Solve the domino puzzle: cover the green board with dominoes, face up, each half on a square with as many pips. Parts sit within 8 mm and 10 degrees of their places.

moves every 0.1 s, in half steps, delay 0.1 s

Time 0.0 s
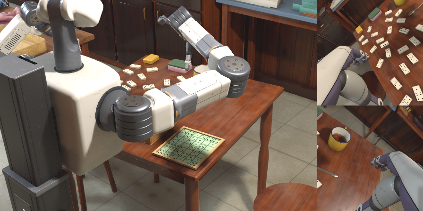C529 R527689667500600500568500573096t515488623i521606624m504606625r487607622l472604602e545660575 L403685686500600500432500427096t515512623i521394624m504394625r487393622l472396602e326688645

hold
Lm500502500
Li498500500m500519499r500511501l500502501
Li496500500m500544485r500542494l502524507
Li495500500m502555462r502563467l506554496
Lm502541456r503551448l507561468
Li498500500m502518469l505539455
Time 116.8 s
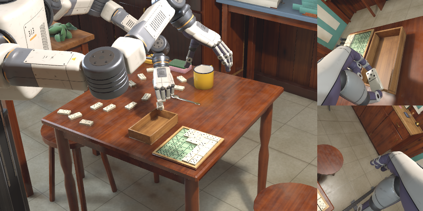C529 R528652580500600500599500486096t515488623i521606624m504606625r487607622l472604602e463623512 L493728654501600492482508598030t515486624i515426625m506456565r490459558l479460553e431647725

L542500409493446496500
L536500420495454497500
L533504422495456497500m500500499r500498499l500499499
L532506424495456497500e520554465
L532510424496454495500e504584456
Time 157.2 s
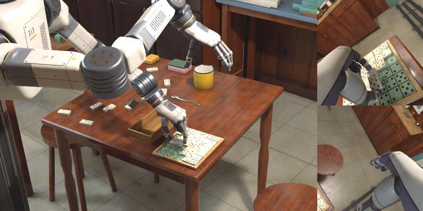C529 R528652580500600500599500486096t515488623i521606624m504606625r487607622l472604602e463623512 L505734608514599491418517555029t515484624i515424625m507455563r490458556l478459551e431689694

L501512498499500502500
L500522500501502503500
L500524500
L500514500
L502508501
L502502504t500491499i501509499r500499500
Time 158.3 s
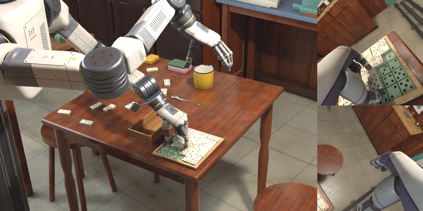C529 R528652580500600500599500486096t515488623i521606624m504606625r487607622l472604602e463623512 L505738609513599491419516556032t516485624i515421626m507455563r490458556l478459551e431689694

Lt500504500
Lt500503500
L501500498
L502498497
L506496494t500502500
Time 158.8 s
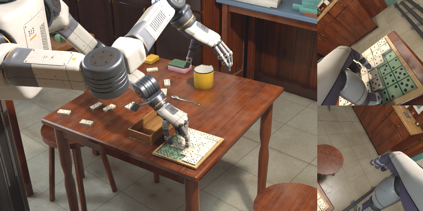C529 R528652580500600500599500486096t515488623i521606624m504606625r487607622l472604602e463623512 L506738609513599491418516556038t515490624i515419626m507455563r490458556l478459551e431689694

L508496493t500499500i500499500m500501502r500500502l500501501
L507498495m500501506r500500504l500501503
Lr500501503
L500500500t500501500i501498500m500500506r500501506l501501505
L496498502t500501500m500500506
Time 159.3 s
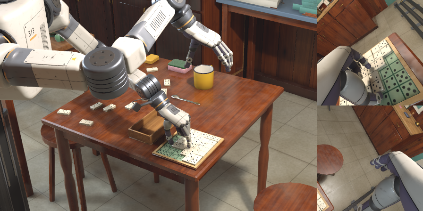C529 R528652580500600500599500486096t515488623i521606624m504606625r487607622l472604602e463623512 L507738608513599491419516556037t515489624i515418626m507456569r490459561l478460555e432689693

L494492503i500499500r500500504l500500503
L496480502m500500503r500500502l500500502
L493472508499506502500r500500502
L484468521501520503500
L468468540501534503500l501500501
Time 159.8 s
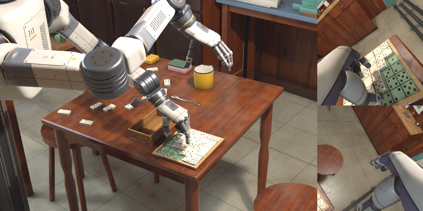C529 R528652580500600500599500486096t515488623i521606624m504606625r487607622l472604602e463623512 L505734609512599490420516558039t515490624i515417626m507456574r490459565l478461558e432688695

L450468559503546502500
L435474578503554502500
L424486590502556504500
L417496598504556505500
L417500598504556505500
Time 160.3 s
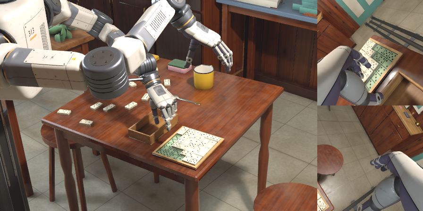C529 R528652580500600500599500486096t515488623i521606624m504606625r487607622l472604602e463623512 L490728626506599490450512586039t515490624i515417626m507456574r490459566l479461559e432666716

L417504598503556502500
L415508597503556502500
L415510597503556502500
L416510595503556502500
L416508595504556500500
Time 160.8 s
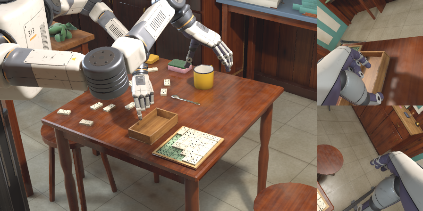C529 R528652580500600500599500486096t515488623i521606624m504606625r487607622l472604602e463623512 L469729650501600492495508600039t515490624i515417626m507456574r490459566l479461559e422646729

L415508597504558500500
L414506599504558500500
L415506597504556500500
L421508591504554500500
L433516577504550500500
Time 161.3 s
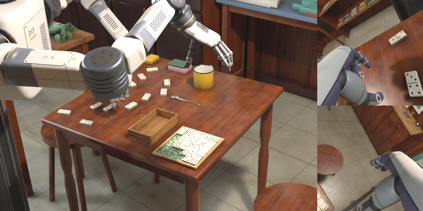C529 R528652580500600500599500486096t515488623i521606624m504606625r487607622l472604602e463623512 L448731674499600496542504591039t515490624i515417626m507456574r490459566l479461559e414632734

L450522556504542500500
L469526535504530500500
L484520521503518499500
hold
hold
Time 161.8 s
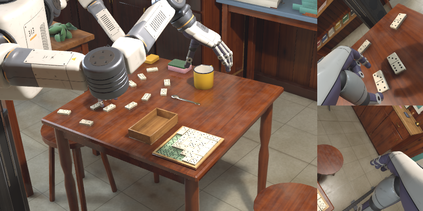C529 R528652580500600500599500486096t515488623i521606624m504606625r487607622l472604602e463623512 L439735685499600498565502576039t515490624i515417626m507456574r490459566l479461559e413629734

hold
hold
L499518497
L499532497502500501500
L498534499
L499524502t499495500i500505500
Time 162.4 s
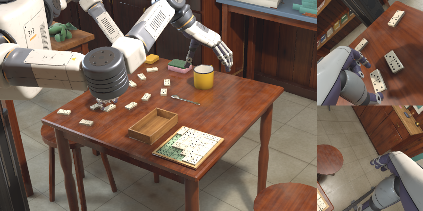C529 R528652580500600500599500486096t515488623i521606624m504606625r487607622l472604602e463623512 L438739685499600499565502576039t515490624i515417626m507456574r490459566l479461559e413632734

L499514502
L500506500t500495500i500505500
Lt500496500i500505500
hold
Lt500496500
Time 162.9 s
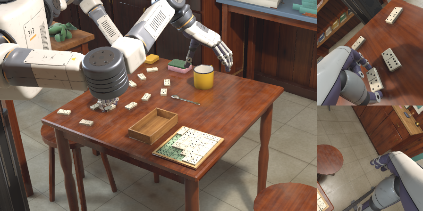C529 R528652580500600500599500486096t515488623i521606624m504606625r487607622l472604602e463623512 L438742685499600500565501576032t515487624i515423626m507456574r490459566l479461559e414635733

Lt500498500i500503500
Lt500493499i501507499m500500499r500500499l500500499
L500494500t500489499i501511498m500500497r500500497l500500497
L500480500t501488499i502511498
L507462492497492501500t501487499i502512498m500500497r500500497
L518452476497480501500i501512498m500500497r500500497l501499498
